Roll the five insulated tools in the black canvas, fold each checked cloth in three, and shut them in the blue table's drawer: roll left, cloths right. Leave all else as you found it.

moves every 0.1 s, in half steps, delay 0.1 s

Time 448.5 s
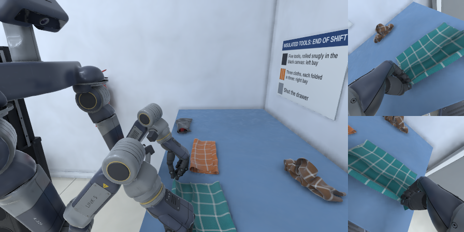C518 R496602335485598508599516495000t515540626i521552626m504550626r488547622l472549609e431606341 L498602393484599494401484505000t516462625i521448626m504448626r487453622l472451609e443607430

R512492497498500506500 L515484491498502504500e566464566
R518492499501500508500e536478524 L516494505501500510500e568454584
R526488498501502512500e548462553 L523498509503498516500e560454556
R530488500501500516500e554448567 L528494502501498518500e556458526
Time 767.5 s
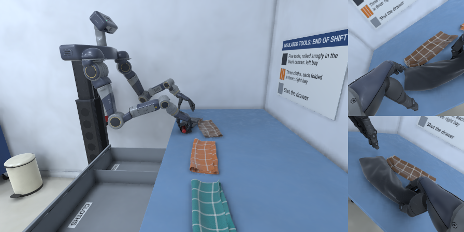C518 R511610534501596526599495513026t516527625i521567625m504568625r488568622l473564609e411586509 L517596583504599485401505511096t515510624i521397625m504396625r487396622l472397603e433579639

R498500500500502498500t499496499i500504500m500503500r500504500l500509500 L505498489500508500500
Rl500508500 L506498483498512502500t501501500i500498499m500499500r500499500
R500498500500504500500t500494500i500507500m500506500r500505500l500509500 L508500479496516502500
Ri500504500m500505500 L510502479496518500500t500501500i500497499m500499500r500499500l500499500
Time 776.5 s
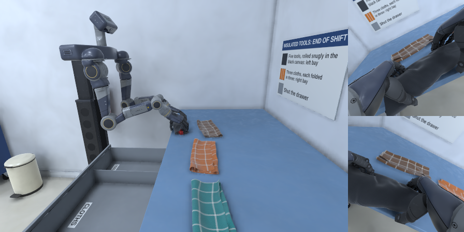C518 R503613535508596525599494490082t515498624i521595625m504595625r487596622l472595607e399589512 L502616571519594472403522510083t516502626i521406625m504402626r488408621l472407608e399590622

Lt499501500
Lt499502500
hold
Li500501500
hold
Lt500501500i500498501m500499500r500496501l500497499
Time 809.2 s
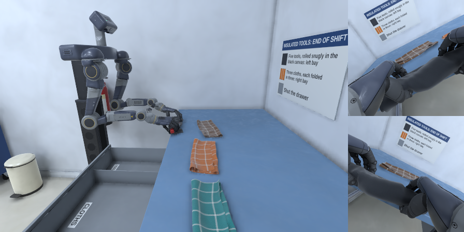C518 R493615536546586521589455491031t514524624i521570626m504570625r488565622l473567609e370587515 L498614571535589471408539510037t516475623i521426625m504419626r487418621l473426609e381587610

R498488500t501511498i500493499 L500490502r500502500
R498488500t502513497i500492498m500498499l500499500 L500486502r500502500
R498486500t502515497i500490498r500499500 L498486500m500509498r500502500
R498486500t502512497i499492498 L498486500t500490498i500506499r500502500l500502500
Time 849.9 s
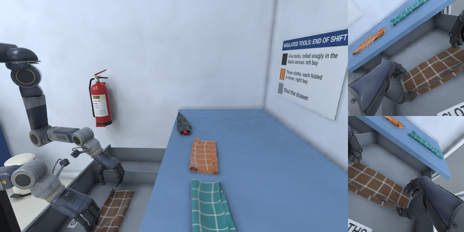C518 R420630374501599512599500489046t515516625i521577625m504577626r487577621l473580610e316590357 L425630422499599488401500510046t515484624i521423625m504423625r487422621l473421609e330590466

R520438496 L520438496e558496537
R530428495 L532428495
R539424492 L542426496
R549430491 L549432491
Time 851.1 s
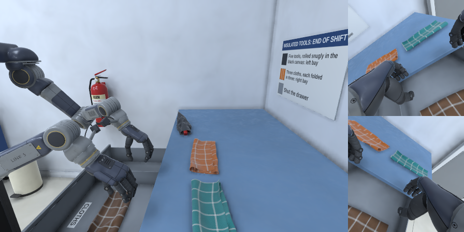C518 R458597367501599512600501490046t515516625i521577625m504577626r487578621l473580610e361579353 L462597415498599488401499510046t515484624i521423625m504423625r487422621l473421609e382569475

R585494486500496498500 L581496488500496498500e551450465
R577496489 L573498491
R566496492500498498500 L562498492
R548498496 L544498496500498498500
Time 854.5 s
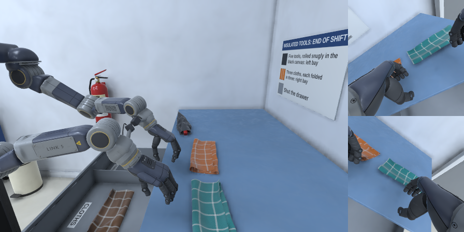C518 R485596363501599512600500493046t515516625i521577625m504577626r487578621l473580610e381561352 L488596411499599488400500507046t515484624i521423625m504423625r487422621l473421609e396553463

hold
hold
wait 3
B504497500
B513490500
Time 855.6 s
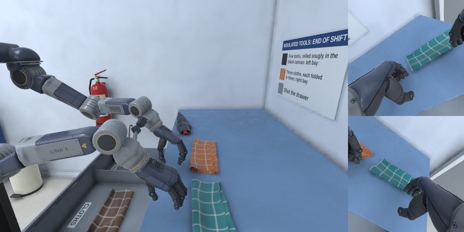C518 R493595356501599512600500493046t515516625i521577625m504577626r487578621l473580610e390560344 L496596403499599488400500507046t515484624i521423625m504423625r487422621l473421609e405553454

B544467499
B541469499
B534473499
B526480499
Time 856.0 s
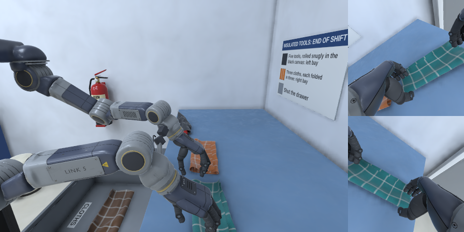C518 R511596338501599512600500492046t515516625i521577625m504577626r487578621l473580610e407561327 L514596385499599488400500508046t515484624i521423625m504423625r487422621l473421609e423553438

B516488499
hold
hold
hold
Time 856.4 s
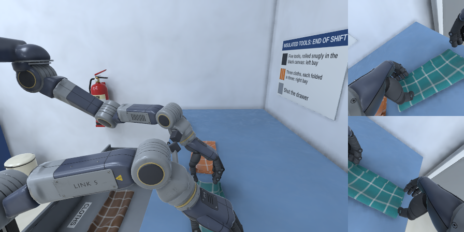C518 R518596330501599513600500492046t515516625i521577625m504577626r487578621l473580610e414561320 L522596378499599488400499508046t515484624i521423625m504423625r487422621l473421609e430554432

hold
hold
hold
hold
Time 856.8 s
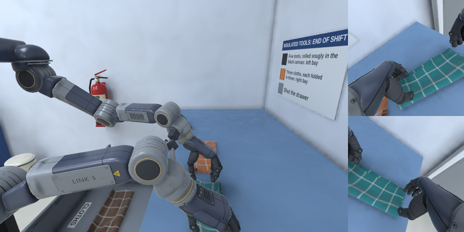C518 R517596331501599512600500492046t515516625i521577625m504577626r487578621l473580610e414560321 L521596379499599488400500508046t515484624i521423625m504423625r487422621l473421609e430553432

hold
hold
R496498500
R498498500 L498498500
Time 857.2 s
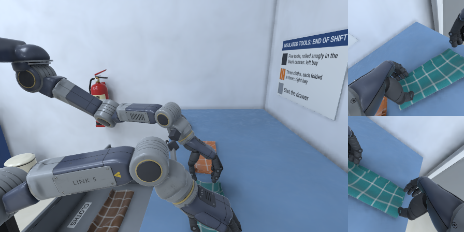C518 R517596331501599512600500492046t515516625i521577625m504577626r487578621l473580610e414561320 L521596379499599488400500508046t515484624i521423625m504423625r487422621l473421609e430553432

hold
Re506504499 Le504506498
Re508514499 L496496500e506514499
R498496500e510518499 Le508516499
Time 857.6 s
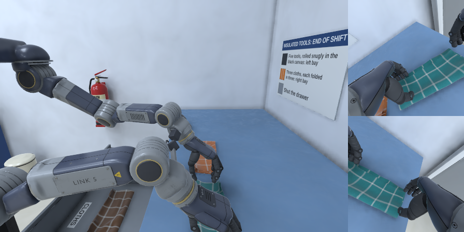C518 R517596331501599512600500492046t515516625i521577625m504577626r487578621l473580610e414561320 L521596379499599488400500508046t515484624i521423625m504423625r487422621l473421609e430554432

Re510518499 Le508518499
Re510520499 Le508520497
Re512522499 Le510520497
Re512522501 Le510520497
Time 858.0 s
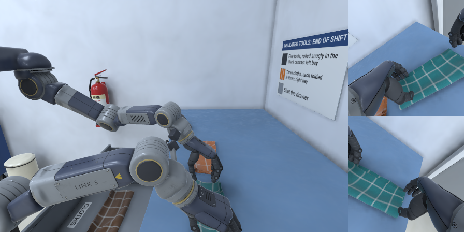C518 R517596331501599512600500492046t515516625i521577625m504577626r487578621l473580610e415566320 L521596379499599488400500508046t515484624i521423625m504423625r487422621l473421609e431559432

Re512522501 L498498500e510522497
Re512520499 Le510518497
Re510516499 Le508516497
Re508512499 Le506512495
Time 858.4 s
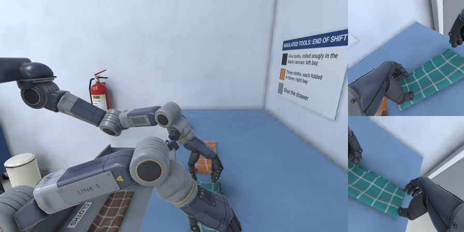C518 R517596331501599512600500492046t515516625i521577625m504577626r487578621l473580610e417572320 L521596379499599488400500508046t515484624i521423625m504423625r487422621l473421609e433564432

R496500500 L496500500
Re504504502 Le504504496
hold
hold
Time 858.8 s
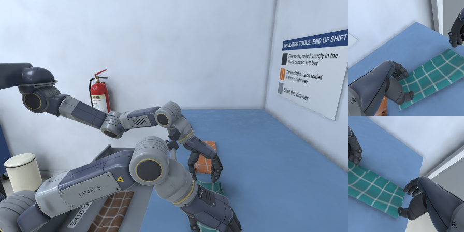C518 R517595331501599512600500492046t515516625i521577625m504577626r487578621l473580610e418575320 L521596379499599488400500508046t515484624i521423625m504423625r487422621l473421609e434567432

hold
R498500500
hold
R500500500 L500500502
R504504504 L504504504
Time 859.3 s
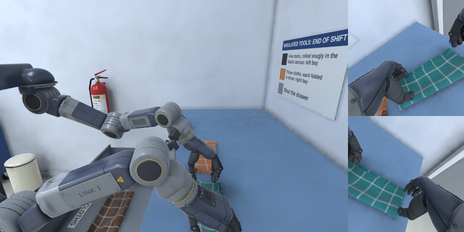C518 R517596331501599512600500492046t515516625i521577625m504577626r487578621l473580610e418575320 L521596379499599488400500508046t515484624i521423625m504423625r487422621l473421609e434567432

R513508509500500498500t500502500i500499500m500499500r500499500l500499500 L511508507500500498500t500499500i500501500r500501500l500501500
R524514514500498496500t500501500 L522512514500498496500m500501500
R530518517499498494500t500501500r500498500l500498500 L528518517499498494500m500501500r500502500l500502500
R534522519499498494500t500506499i500497500m500498499 L532524519499498494500t500495500i500502500m500502500
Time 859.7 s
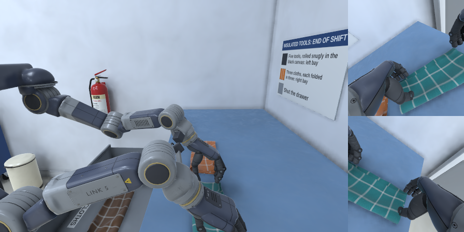C518 R522598333502599512600498493044t515517625i521577625m504577626r487577621l473579610e420573321 L525598381500599488400501507045t515483624i521424625m504423625r487423622l473421609e434566432

R536526518499498494500t500501500i499500500m500499500l500498500 L530526519499496492500t500500501i500501500m501500500
R529526513499498492500t500504500i500498500m500498500r500499500 L526526515499496492500t500496500i500503500m500501500r500501500
R519526510t500499500i500499500 L517526510499498494500t500499500i500501500
R511526507500500496500 L513524507t500500499m500502500
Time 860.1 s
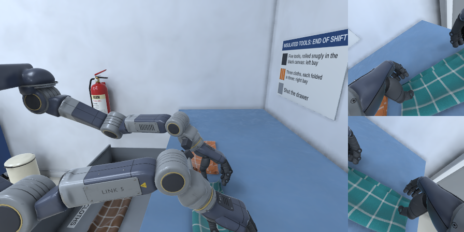C518 R529604336506599512600494495039t515521624i521575625m504575625r487575621l473577610e422568324 L532604384505599487400506505040t515480625i521426625m504424625r487425622l473423609e434566431

R509524505 L509524505t500501500m500501500
R506524503 L506524503
R504522502 L504522504
R500520502 L502518502
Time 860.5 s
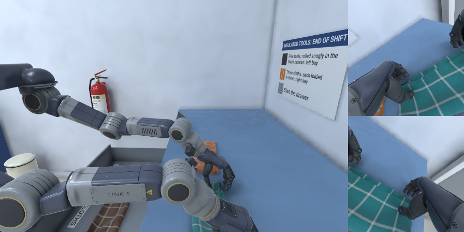C518 R532610337507599512600493494040t515519624i521574625m504574625r487575621l473577610e424565325 L534610385506599487400507505040t515481624i521426625m504426625r487425622l473423609e434566429

R498514502 L500514500
R496508500 L498510500
R496506498 L496506500
hold
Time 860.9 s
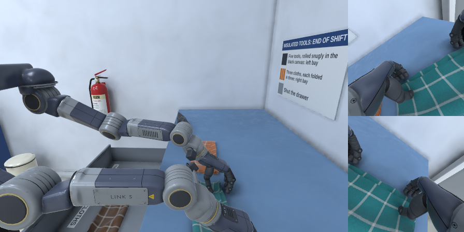C518 R533613338508599512600493494040t515519624i521574625m504574625r487575621l473577610e424564326 L535613385506599487400507505040t515481624i521426625m504426625r487425622l473423609e434566428

hold
R496504500
hold
Rt499504500i500495500m500495500r500495500l500496500 L496504500t500496500i500505500m500505500r500505500l500505500
Rt500504500 Lt500495500
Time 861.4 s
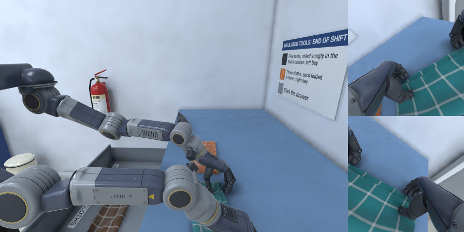C518 R533613338508599512600493494040t515519624i521574625m504574625r487575621l473577610e424563326 L535613385506599487400507505039t515480624i521426625m504426625r487425622l473423609e434566427

R494504499t500504500i500495500m500495500r500495500 L494504503i500505500m500505500r500505500l500505500
R492504499t500504500i500495500m500495500r500496500l500496500 L494504503t500496500i500505500m500505500r500505500l500505500
Ri500495500m500495500r500496500l500496500 Lt500496500i500505500m500505500r500505500l500505500
R494504499t500504500i500495500m500495500r500496500l500495500 L494504501t500496500i500505500m500505500r500505500l500505500
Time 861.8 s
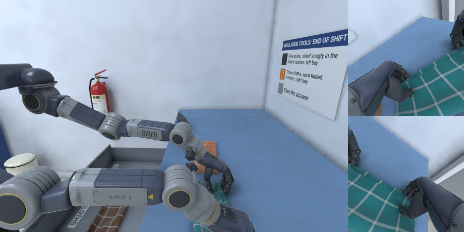C518 R532613338508599512600493494030t515523624i521568625m504568625r487569621l473572610e424564326 L535613385506599487400507505029t515476624i521432625m504432625r487432622l473429609e434567428

R494504499t500504500i500495500m500495500r500496500l500495500 L494504501t500496500i500505500m500505500r500505500l500505500
R492504499i500495500m500495500r500496500l500494500 L494504501t500495500i500505500m500505500r500505500l500505500
Rt499504500i500494500m500494500r500496500l500494500 L494504501t500495500i500506500m500505500r500505500l500505500
R492504501t499505500i500494500m500494500r500496500l500494500 L494504503t500495500i500506500m500505500r500505500l499505500
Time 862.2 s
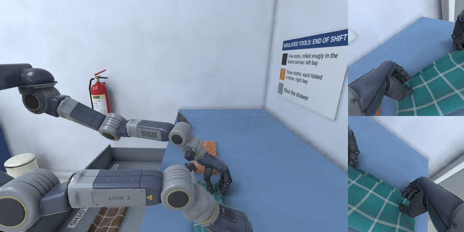C518 R532613338508599512600493494021t516526624i521562626m504562626r487563621l473565610e423566326 L534613385506599487400507505018t515472624i521439626m504439625r487438622l473436609e434567428

Rt499505500i500493499m500494499r500495500l500494500 L494504503t500495500i500506500m500505500r500505500l499505500
Rt500506500i500492499m500493499r500495500l500494500 Lt500494500i500507500m500506500r500505500l500505500
Rt500506499i500492499m500494499r500495500l500494500 Lt500494499i500507499m500506499r500506500l500505500
Rt500507499i500493499m500494499r500495500l500494500 Lt500493499i500508498m500507499r500506500l500505500
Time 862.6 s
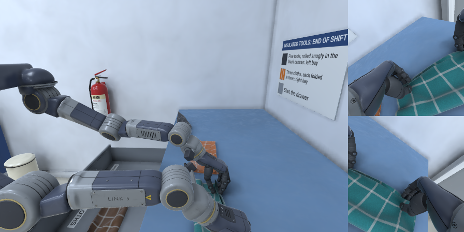C518 R532613338508599512600492494011t515530625i521557626m504555626r487558621l473558610e423567326 L534613385506599487400507505008t515467625i521445627m504443626r487444622l472442609e433568429

Rt500506500i500494499m500494500r500495500l500494499 Lt500494499m500507499r500506500l500505500
Rt500505500i500495499m500495500r500495500l500495499 Lt500497499i499506498m500507499r500505500l500505500
Rt500505500m500495500r500495500 Lt500495499i499504499m500502499l500504500
R494504499t500507499r500496500l500499500 Lt501489497i499506498m500503498
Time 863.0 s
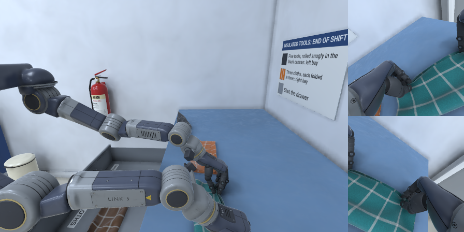C518 R531613338508599512600493494000t515535625i522550625m504550626r487551622l473550609e423567326 L534613385507599487400507505002t515466625i522449626m504449626r487451622l472449609e433568429

Rt500505499m501498499 Lt501484495i499508497m500503497
Rt500508498i499495498m501497498 Lt502483495i499509497m501504498
Rt501513496i498492497m501495498
Rt501516494i498490496m500495497
Lm500505498
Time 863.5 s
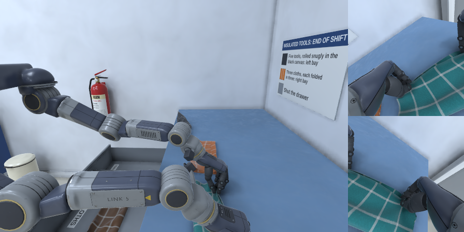C518 R531613338508599512600493494000t516537625i521549625m504548626r487547622l473549609e423567325 L534613385507599487400507505000t515464625i521451625m504449626r487453622l472451609e433568429

hold
R494500499 L494500501
R492492499 L492494501
R490482501t501515495 L490484503
